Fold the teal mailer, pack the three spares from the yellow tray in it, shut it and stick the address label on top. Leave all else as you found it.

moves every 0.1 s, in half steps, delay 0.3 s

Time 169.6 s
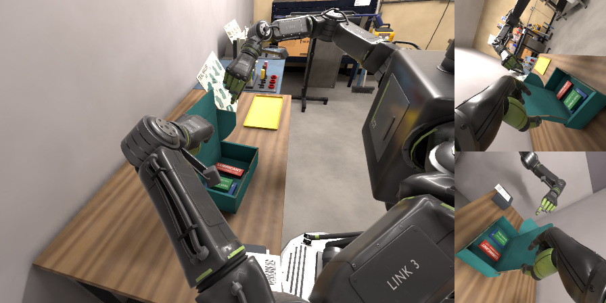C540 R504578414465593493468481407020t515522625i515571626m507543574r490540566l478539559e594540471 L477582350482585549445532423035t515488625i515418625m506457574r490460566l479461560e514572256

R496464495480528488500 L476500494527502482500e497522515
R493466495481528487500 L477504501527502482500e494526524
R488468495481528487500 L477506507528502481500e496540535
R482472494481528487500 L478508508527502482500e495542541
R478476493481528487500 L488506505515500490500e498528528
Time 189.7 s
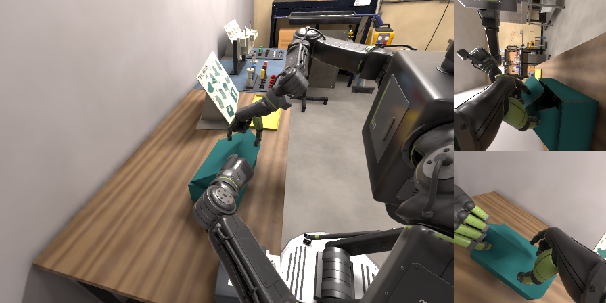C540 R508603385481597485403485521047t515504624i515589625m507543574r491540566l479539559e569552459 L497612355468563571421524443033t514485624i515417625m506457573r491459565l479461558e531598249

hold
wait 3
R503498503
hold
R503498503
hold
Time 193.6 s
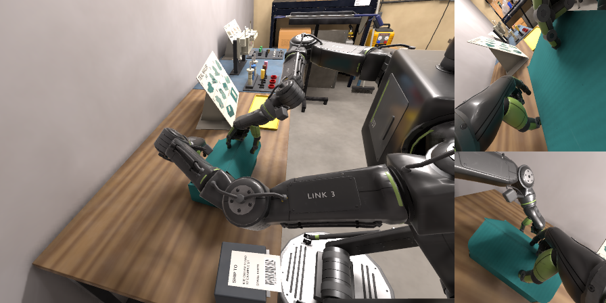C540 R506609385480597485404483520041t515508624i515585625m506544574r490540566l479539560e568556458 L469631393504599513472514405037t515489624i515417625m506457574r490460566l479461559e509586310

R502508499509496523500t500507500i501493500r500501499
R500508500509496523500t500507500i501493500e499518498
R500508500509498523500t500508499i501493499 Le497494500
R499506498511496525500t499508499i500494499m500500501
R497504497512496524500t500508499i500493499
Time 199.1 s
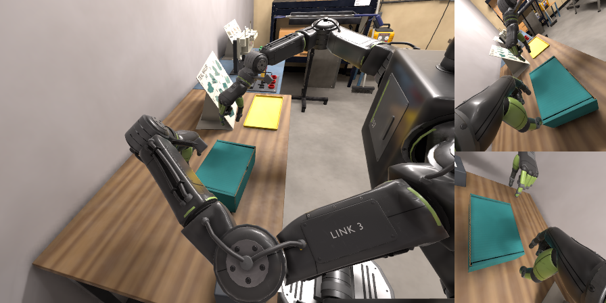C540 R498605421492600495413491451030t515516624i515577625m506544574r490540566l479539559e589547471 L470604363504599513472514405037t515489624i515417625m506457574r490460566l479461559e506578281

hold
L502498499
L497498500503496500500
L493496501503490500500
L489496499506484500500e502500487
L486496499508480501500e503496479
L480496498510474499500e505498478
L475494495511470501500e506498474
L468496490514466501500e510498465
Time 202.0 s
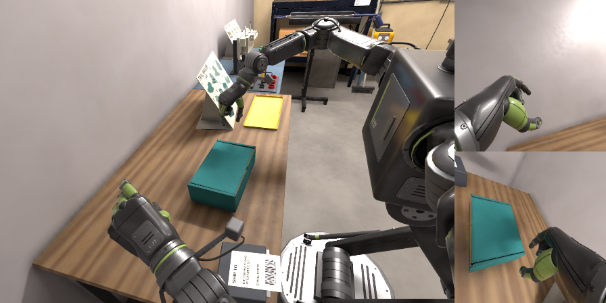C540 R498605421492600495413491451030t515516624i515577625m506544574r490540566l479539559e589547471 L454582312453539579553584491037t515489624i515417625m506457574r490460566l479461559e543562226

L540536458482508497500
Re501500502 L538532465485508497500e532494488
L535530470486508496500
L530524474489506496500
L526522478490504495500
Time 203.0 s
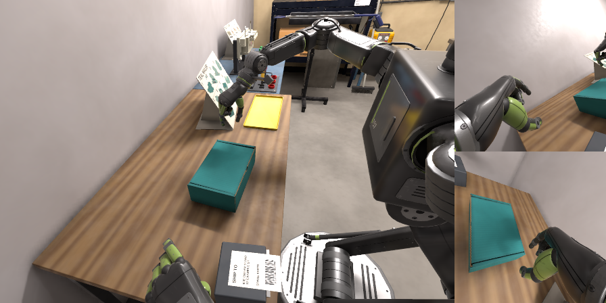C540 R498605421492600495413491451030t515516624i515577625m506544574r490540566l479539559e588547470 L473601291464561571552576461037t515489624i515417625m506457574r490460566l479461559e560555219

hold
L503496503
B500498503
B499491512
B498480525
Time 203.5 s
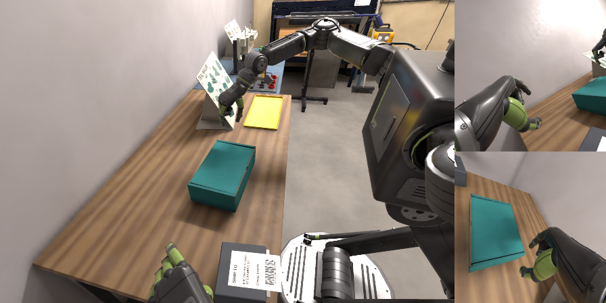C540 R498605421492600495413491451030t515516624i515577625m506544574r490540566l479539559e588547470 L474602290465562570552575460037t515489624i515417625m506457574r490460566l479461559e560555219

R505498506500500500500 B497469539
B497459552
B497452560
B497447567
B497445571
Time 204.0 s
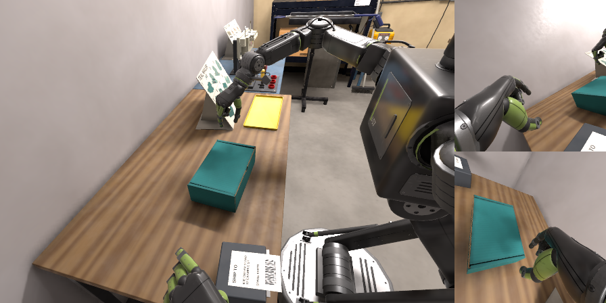C540 R496605419493600495417491445030t515516624i515577625m506544574r490540566l479539559e583547476 L481602287460562568555575464037t515489624i515417625m506457574r490460566l479461559e573555223

B498444572
B498447569
B497450565
B497457556
B498465545
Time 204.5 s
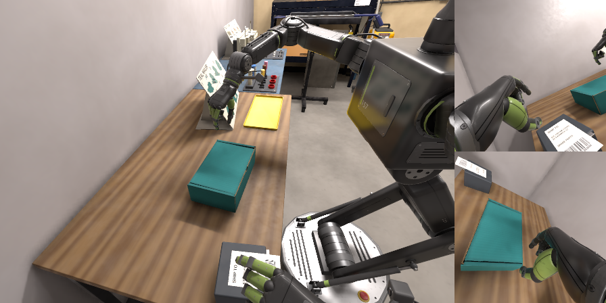C540 R491605416494600493434491426030t515516624i515577625m506544574r490540566l479539559e560547492 L510601284444562555562575479037t515489624i515417625m506457574r490460566l479461559e614555245

B498474533
B498485519
hold
hold
hold
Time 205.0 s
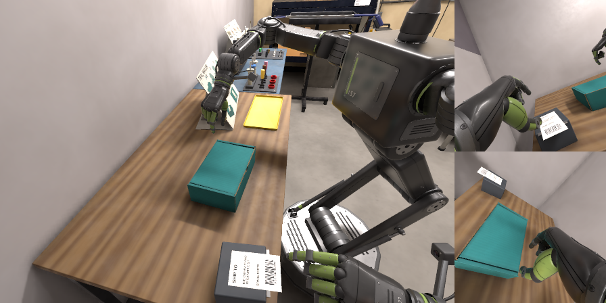C540 R487605412496600492449491414030t515516624i515577625m506544574r490540566l479539559e540547499 L532601287434562543565575491037t515489624i515417625m506457574r490460566l479461559e642555268

hold
hold
hold
hold
hold
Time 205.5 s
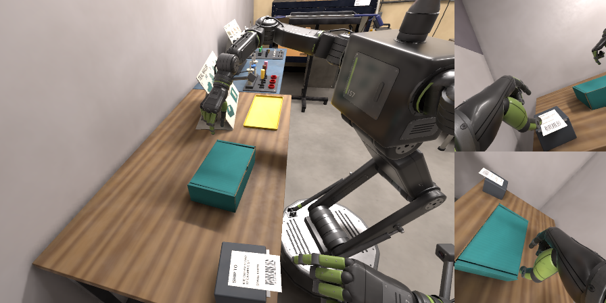C540 R487605410496600493450492414030t515516624i515577625m506544574r490540566l479539559e539547499 L533602285434562543565575492037t515489624i515417625m506457574r490460566l479461559e643555269

L506520508501500507500t500496500i500504500
L512542514502500514500t500488500i500512500
L513550515502500514500t500488500i500512500
L513550515502500514500t500489500i500512500
L513552515502498514500t500492500i500505500
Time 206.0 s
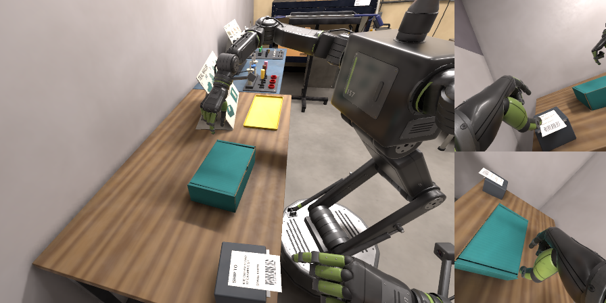C540 R487605411496600492450491414030t515516624i515577625m506544574r490540566l479539559e539547500 L533604287433560543564577492037t515489624i515417625m506457574r490460566l479461559e642556269

L513552515502498514500t500498500i500505500
L504550515502500514500t500498500
L492546515502500514500
L475534514t501489497i501511497m500500498r500500498l500500499
L464522510t500496499i500504499m500499500r500500499l501500500
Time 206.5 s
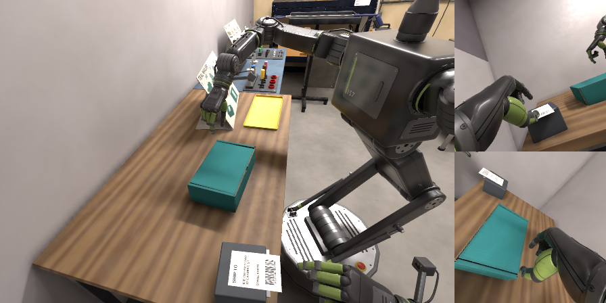C540 R487605411496600492450491414030t515516624i515577625m506544574r490540566l479539559e539547500 L536618290425550543552585494015t515474624i516431625m506457574r490460566l479461559e633561267

L464510507t501489497i501511497m500500498r500500498l501500498
L470504505t500502501i500499501m500500501r500500501l501500500
R503498503 L475500505t500495499i500506499m500500498r500500498l500500499
L481498506t499507502i499492502m500500502r500500501l500500501
L485498504l500500501
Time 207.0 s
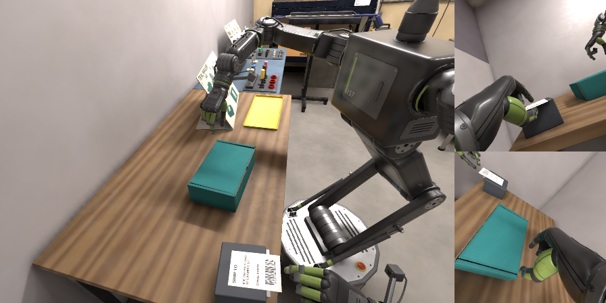C540 R487605411496600492450491414030t515516624i515577625m506544574r490540566l479539559e539547500 L529627293422544544547588495005t516468623i516440624m506456573r490460565l479461559e621570267

L487498503
hold
L498496501
Lt500494500i500504500
Lt500495500
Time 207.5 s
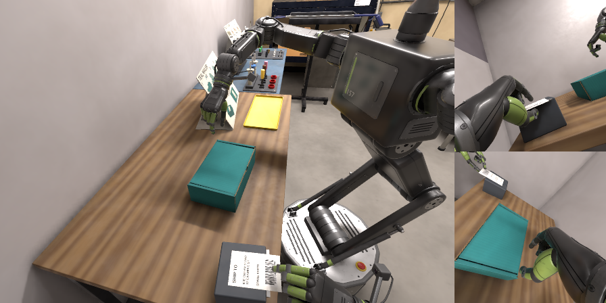C540 R487605411496600492450491414030t515516624i515577625m506544574r490540566l479539559e539547500 L523627293422544544547588495010t515471624i516436625m506456574r490460566l479461559e617572268

Lt500495500i500504500
Lt500496500i500504500
Li500504500
Lt500496500i500504500
Lt500496500i501505500
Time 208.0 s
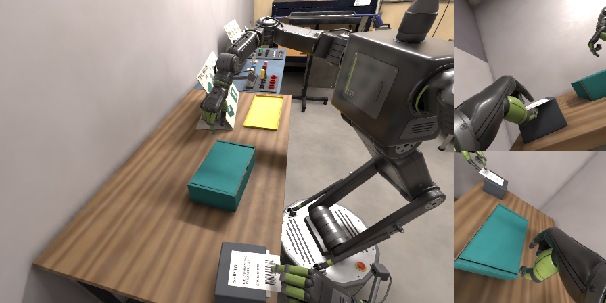C540 R487605411496600492450491414030t515516624i515577625m506544574r490540566l479539559e539547500 L523627293422544544547588495005t515467624i516439625m506456574r490460566l479461559e617572268

Lt500496500i501505500
Lt500496500i501505500
Lt500496500i500505500
Lt500496500i500502500
Lt500495498i501506498
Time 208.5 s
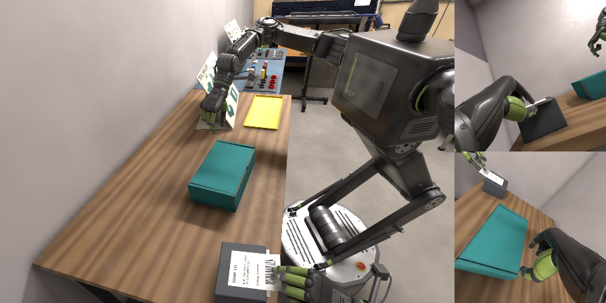C540 R487605411496600492450491414030t515516624i515577625m506544574r490540566l479539559e539547500 L523627293422544544547588495000t515462624i516445626m506456574r490460566l479461559e617572268

L500496503t502485494i503516493m500500497r500500498l500500498
L500484503t503475488i505526487r500500497l501500497
L501466502t503473487i505527485m500500497
L504434502m500500497r500500497l501499497
L504404502498500501500i505526486m500500497r500500497
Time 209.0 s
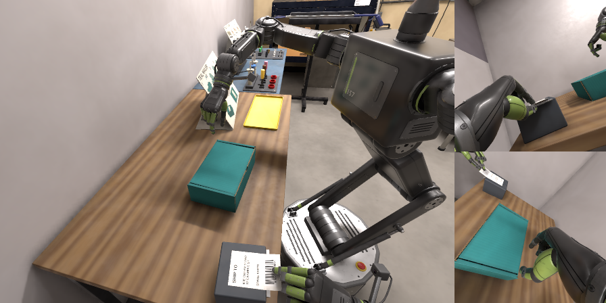C540 R487605411496600492450491414030t515516624i515577625m506544574r490540566l479539559e539547500 L523627293422544544547588495000t515460624i517447626m506456574r490460566l479461559e617572268

L504390502m500500497l500500498
L501394502m500500497r500500497l500500498
L501434502m500500497l500500498
hold
L500498503m500500497r500499498l500499498
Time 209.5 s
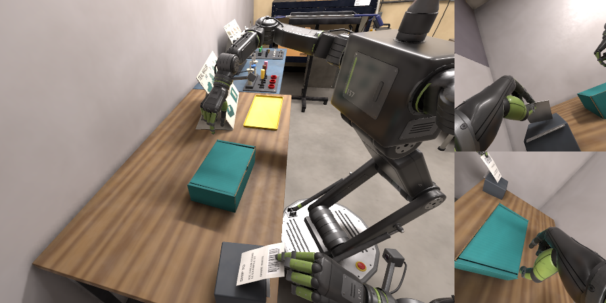C540 R487605411496600492450491414030t515516624i515577625m506544574r490540566l479539559e539547500 L523608293421544543547588495000t515458623i517449625m506456569r490460561l479460555e628563267

hold
hold
Lt504476489m500499498r500499498l500499499
hold
hold
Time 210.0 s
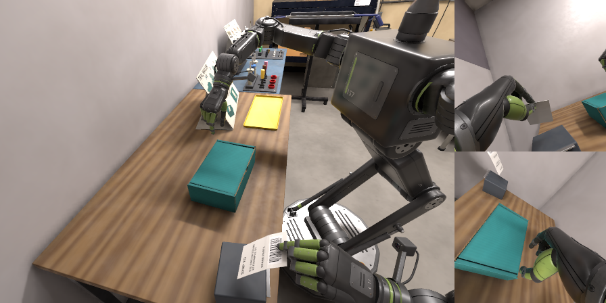C540 R487605411496600492450491414030t515516624i515577625m506544574r490540566l479539559e539547500 L523600293422544543547588495000t515458623i517449625m507456565r490459558l478459552e632561267

Lr500498499
hold
L501496504
hold
Rt500499500i500502500m500500501
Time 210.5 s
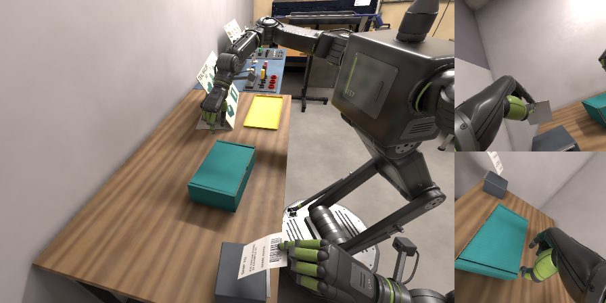C540 R487605411496600492450491414030t515516624i515577625m506544574r490540566l479539559e539547500 L523600293421544543547588495000t515458623i517449625m507455563r490458556l478458551e632561267

Rt500493501i501509501m499500512r500499505l501500501
Rt500483501i503517501m498511533r499501525l501498514
Rt500476499i505524499m498541547r497526550l499510538
Rt500478498i505517499m498555540r497554550l494541547
Ri504511498m499546519r498564530l492562530
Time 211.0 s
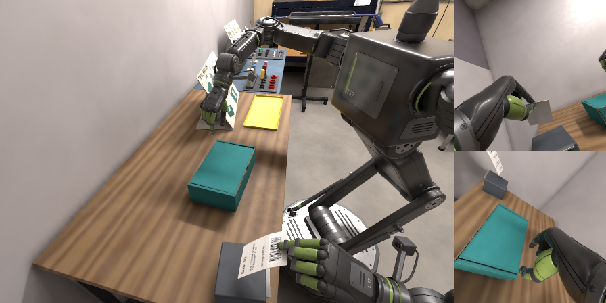C540 R487605411496600492450491414032t515515624i515580626m506543576r490540567l479539560e539547500 L523600294422544543547588495000t515458623i517449625m507455563r490457556l478458551e632561267

Ri502504499m500528503l494553508
Rm500513499r501518499l499528495 Lt504477488i505525486
Rr500507499l500510496 Lt505478488
Rl500505497 Lt505477488
R504498505t500508501i500496501m500495500r500496499l500497502 L501498507t505478488i505524486
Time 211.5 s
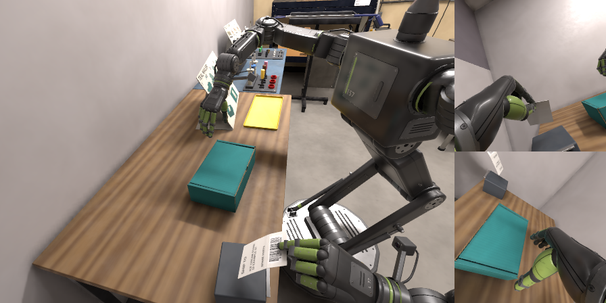C540 R487605411496600492450491414096t515488623i521604625m504599626r487600623l472593607e539547500 L523600294421544543547588495000t515458623i517449625m507455563r490457556l478458551e632561267

R522498520504490499500t500516501i500488501m500489500r500489500l500490505 L490498540500502500500t504476489i505524487
R542498540507480496500t500516501i500487501m500488500r500489500l500490505 L475496579500504500500t504477489i505523487
R551498551509478495500t500513500i500488500m500488500r500488500l500491503 L469496600500504500500t505476489i505525487
R551498548509478495500t500513500i500489500m500488500r500489500l500489502 L469496602500504500500e448516497
R533498530507484496500t500514500i500489500m500488500r500489500l500488500 L471498598500504500500
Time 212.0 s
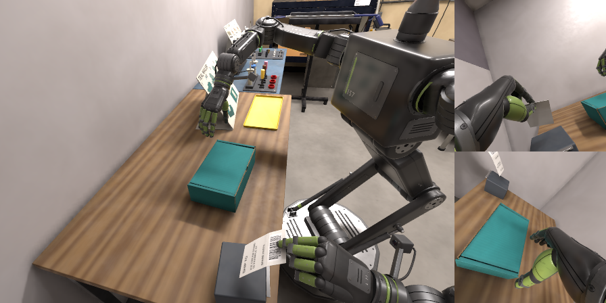C540 R489605412496600494453493412090t515495624i521600626m504601625r488600622l472598606e540547501 L522600297422544544547588494000t515458623i517449625m507455563r490457556l478458551e631561267

R513498512t500514500i500489500m500488500r500488500 L468496598498504501500
Rt500511500i500489500m500488500r500488500 L469500597500504500500
Rt500509500i500488500m500488500r500488500l500493499 L469498600500504500500
Rt500508500i500487500m500487500r500488500l500488500 L471498598498504501500e425524517
Rt500503500i500494500m500494500r500493500l500493500 L471496598498504501500e420524523
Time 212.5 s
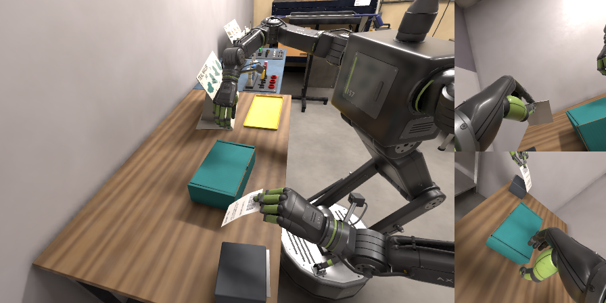C540 R499605422500600500467500406050t515517624i521581626m504582626r488583622l473578610e545548508 L512600324424544547547588493000t515458623i517449625m507455563r490457556l478458551e617566267

Rt501508498i500495499m500497499r500493500l500494500 L469496600e420528529
Rt500502500i500496500m500496500l500497500 L471498598500504500500e418526536
Rt500503500i500496500r500496500 L469498597
Rt500499501i500499500m500499500 L469498597498504501500
Rt501514496i500492497m500496498 L469498597498504501500
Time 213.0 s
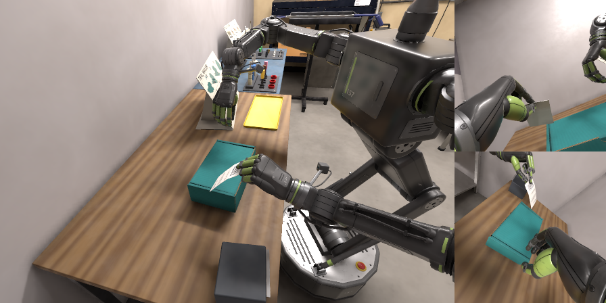C540 R498605422500600500467500406025t515527624i521567626m504568625r488567622l472569609e546548508 L503600351426544550546588491000t515458623i517449625m507455563r490457556l478458551e596574273

Rt500501500i500499500m500499500 L471498593500504500500
Rt500506498i500496499m500497499 L484498561e451510541
Rt501509497i500495499m500496499 L497498521e480500517
Rt500496501i500502500m500501500 Le497498503
Ri500504501m500502501
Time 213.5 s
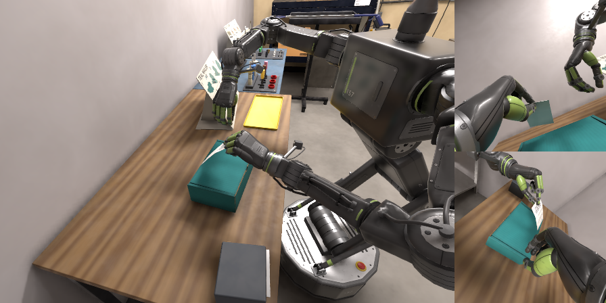C540 R498605422500600500467500406010t516537622i521560624m504563624r488564622l472566609e546548508 L494600378428544553546588488000t515458623i517449625m507455563r490457556l478458551e575581286

hold
hold
L500498497
hold
L500498497
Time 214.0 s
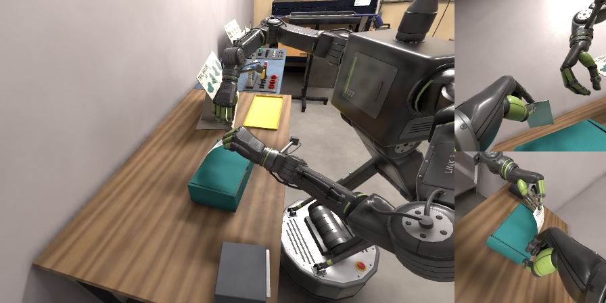C540 R498605422500600500467500406016t515532624i521562625m504563625r488564622l472566609e546548508 L493600381428544553546588489000t515458623i517449625m507455563r490457556l478458551e572580288

hold
hold
R488504471 L510512499
R474510441498500501500 L516528497
R468514428e453498438 L510538497
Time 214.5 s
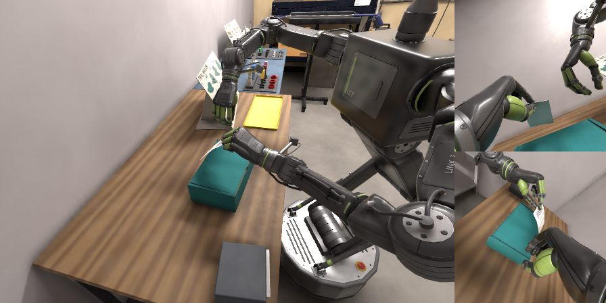C540 R498605422500600500467500406017t515531624i521563625m504563625r488564622l472566609e546548508 L493601381428544553546588489000t515458623i517449625m507455563r490457556l478458551e573580288

R469514429e457498437 L506538498
R471512432498500501500e462504440 L513534497
R474512433e465506438 L522528495
R477514430 L523528493501500502500
R481520432498502501500 L523530493
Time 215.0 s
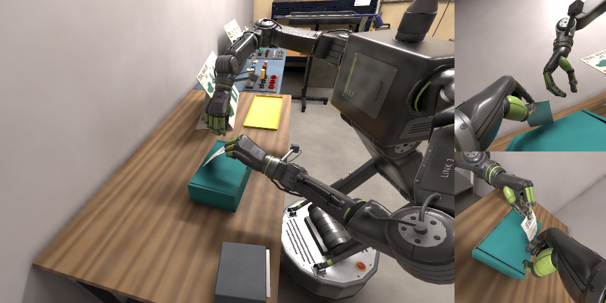C540 R492608408500600500467500406017t515531624i521563625m504563625r488564622l472566609e536548496 L495608380428545553546588488000t515458623i517449625m507455563r490457556l478458551e574585289

R486532444497502503500 L518530493
R492546457 L515530496
R497544479 L510518499t506476490i506526486
R502534493
R501526502e499510496
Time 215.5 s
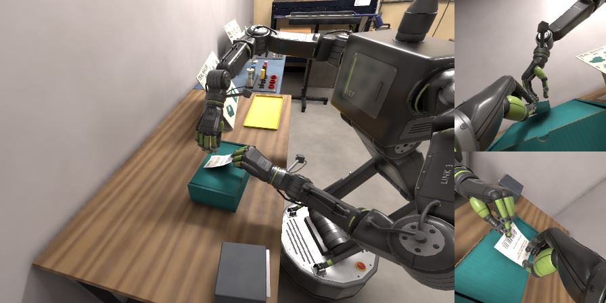C540 R485614390500600498466498406017t515531624i521563625m504563625r488564622l472566609e528551479 L500617378428544553545588489000t515458623i517449625m507455563r490457556l478458551e577589288

R503524503
R501516502 L501498502
hold
R503516503i500501501
Rt500503500
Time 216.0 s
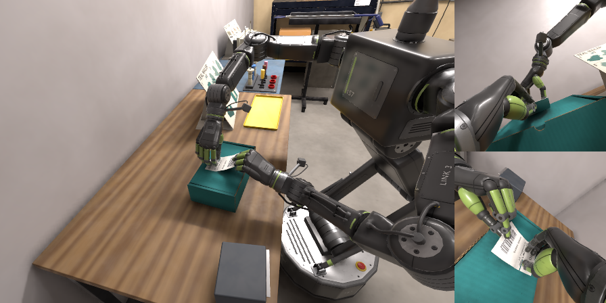C540 R484623387499600497466497406017t515530624i521562625m504563625r488564622l472566609e526555475 L501620378428544553545588489000t516458624i517449625m507455563r490457556l478458551e578590289

Rt500507499i500498500m500499500
Rt500509498i500497499
Rt500507499 Lt503482492i504521490
R503514503t500505499i500499499 L498496501t501494498i501507497
R504512502t500502500i500501500 L498494501t500501500i500499500
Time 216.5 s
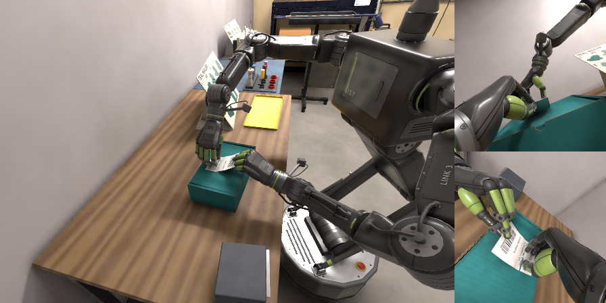C540 R484623386499600497466497406017t515530624i521562625m504563625r488564622l472566609e526556475 L501620378428544553545588489000t516458624i517449625m507455563r490457556l478458551e578590289

Rt499500500m500501500 L498492501t500503500i500497500
Ri500502501m500501501 L496492501t500505500i499495500
R504510502500498500500t500499501 L496492501t500516500i499484499m500501505r500502504l501502502
L498494501t499519500i498486500m500501504l500501503
L498492501t499518500i499490500m500501508r500502507l501502506
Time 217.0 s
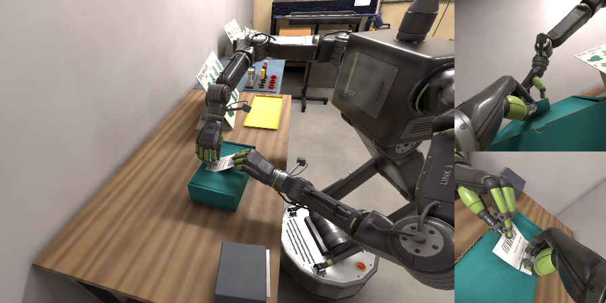C540 R484623387499600498466497406012t516534623i521560624m504561624r488564622l472566609e526556475 L501619378428544553545588489000t516459624i516447625m507455563r490457556l478458551e578590289

L500492500t499512500m500500505r500500504l500500504
R503512503t499498500 L512494495r500501503
L525496492m500500502r500500502l500500502e510490487
Ri500501500 L533494490t500498500m500500502
L531494487t500493500r500500502
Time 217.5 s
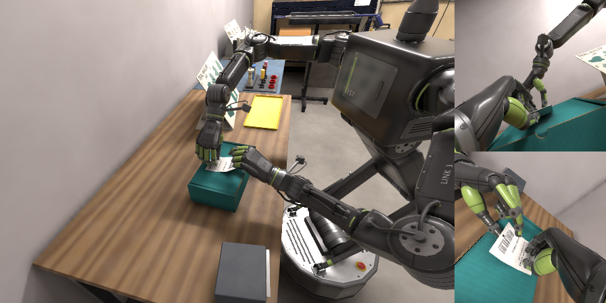C540 R484623387499600497467497406012t516534624i521561625m504561625r488564622l472566609e526556475 L500617379428544553545588489020t515480624i515432625m507457570r490459562l479460556e577589288

L531496490t501492500m500500502r500500502l500500501
L528496492m499500502
L517498496t500497500r500501501l500500501
hold
L501498502l501501501
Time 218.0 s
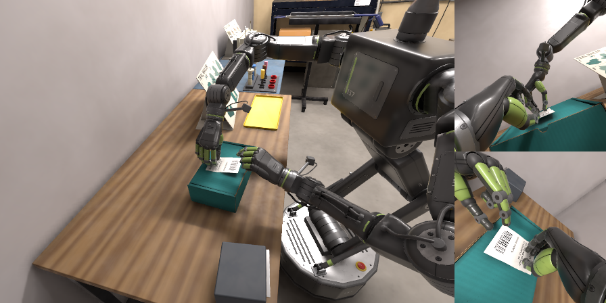C540 R484623386499600497467497406013t517534623i521562625m504561625r488564622l472566609e526556475 L507616376428544553545588489018t515477624i515432625m507457573r490459565l478460558e582588284

hold
hold
hold
L500498503
hold
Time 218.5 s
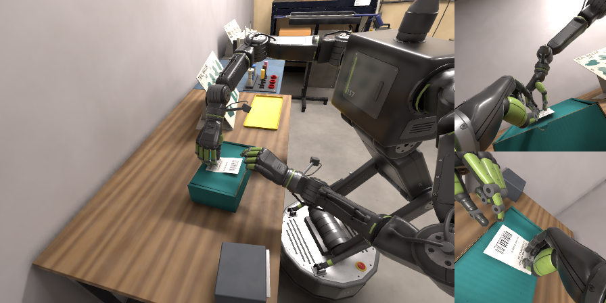C540 R484623386499600497467497406013t517534623i521562625m504561625r488564622l472566609e526556475 L510616375428544553545588489015t515475624i515432625m506457574r490460566l479461560e583588283

hold
hold
L487484469
R503508503 L470470437
R507492502 L455466423
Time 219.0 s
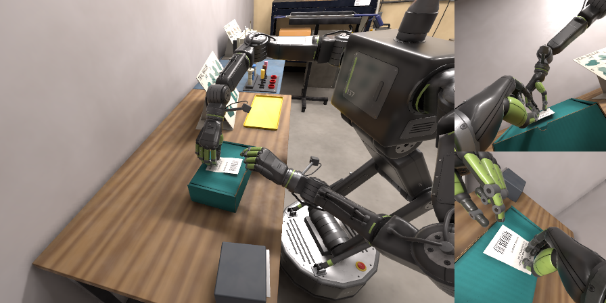C540 R484623386499600497467497406013t517534623i521562625m504561625r488564622l472566609e526556475 L509616375428544553545588489015t515475624i515432625m506457574r490460566l479461560e583588283

R514476498t498499500 L448472426
R533476490t499498501i500501500m500501500 L446472430e505462485
R552490484 L448472429499500498500
R543514489e500488497 L446472430
R520528496 L446472430
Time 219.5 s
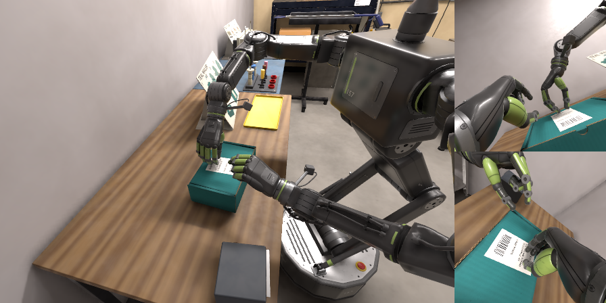C540 R486620386499600498467497406015t515532624i521562625m504562625r488564622l472566609e526555475 L499609358428544553545588489015t515475624i515432625m506457574r490460566l479461560e588580278

R506522500 L443474430
R503508503500500500500 L448476436t500507500i500493500
R506492500t501500500 L468484462t500519500i500481500
R512476498 L491494489t500530500i500470500
R533474490 Lt501528500i500472500
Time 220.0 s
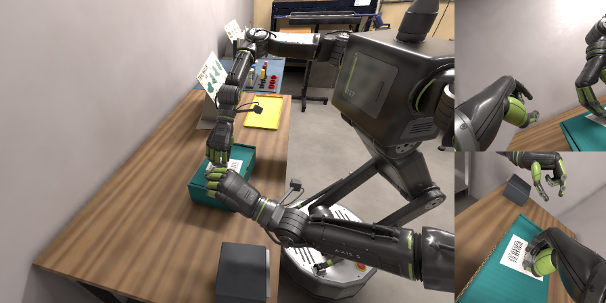C540 R493623383499600498467497406018t514530625i521563625m504563625r488564622l472566609e526552475 L484602338428544553546588489015t515475624i515432625m506457574r490460566l479461560e587572276

R555490485 Lt500520499i500482499
R545516488e498492488 Lt500511498i500491498
R519528494 Li500496499
R506522500
R503504503t500494500i500506500m500506500r500506500l500506500
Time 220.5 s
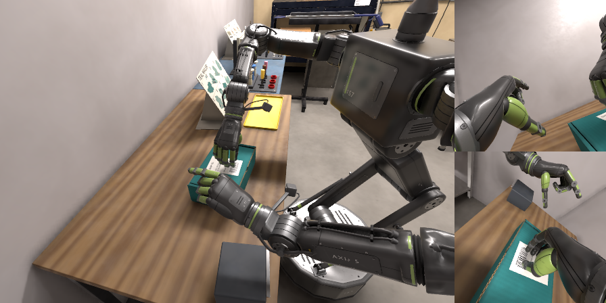C540 R501620381499600498467497406018t515530625i521563625m504563625r488564622l472566609e527549475 L481601335428544553546588489067t515509624i515397625m506457574r490460566l479461560e586570276

R502480506t500480499i500518500m500518500r500514500l500515500
R503452513t500463498i500529500m500525500r500529500l497527499
R512428532t500462498i500535499m500530501r500531501l499530495
R523422554t500475499i500527499m500525501r500523500l500522493e528460560
R529434578m500519499r500514499l502513494e538468578
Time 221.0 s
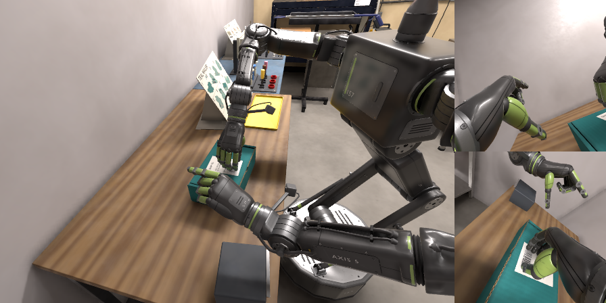C540 R502621381499600498467498406039t515520624i521574625m504574625r488573622l472575610e527548474 L481601335428544553546588489072t515512623i515394624m506457574r490460566l479461560e586571276

R534454592t500497500m500510499r500509499e547484589
R536470598l501502499e555496592
R536474601e562506592
R537474602e571512589
R538476594500500497500e572516578
